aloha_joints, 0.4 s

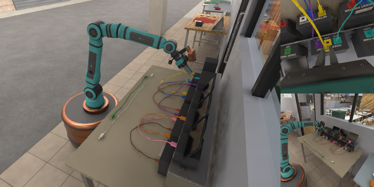R joints 7 8 91 -8 35 10, 898 -121 222, 71 -16 -69, 22 98 -1, 15. Camera 773 -1183 783, -17 79 -60, 98 22 1
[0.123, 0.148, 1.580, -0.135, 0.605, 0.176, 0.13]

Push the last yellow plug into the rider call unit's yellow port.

[0.125, 0.161, 1.565, -0.129, 0.603, 0.172, 0.00]
